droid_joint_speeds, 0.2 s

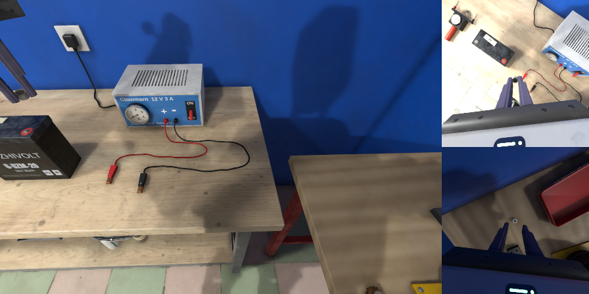R joints 132 94 -130 67 -93 90 -87, 311 -700 64, -1 1 -100, -88 48 1, 38. L joints 126 57 -100 103 -82 106 -92, 455 342 287, 18 19 -97, 71 -71 0, 15. Torso joints 335. Base. Head 0 48. Camera 149 0 482, 67 0 -74, 0 -100 0

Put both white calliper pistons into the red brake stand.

[-0.12, -0.02, -0.11, -0.10, 0.11, -0.20, -0.08, 0.70, 0.00, 0.00, 0.00, 0.01, 0.00, 0.00, 0.01, 1.00, 0.000, 0.000, 0.000, 0.00, 0.00, 0.00]
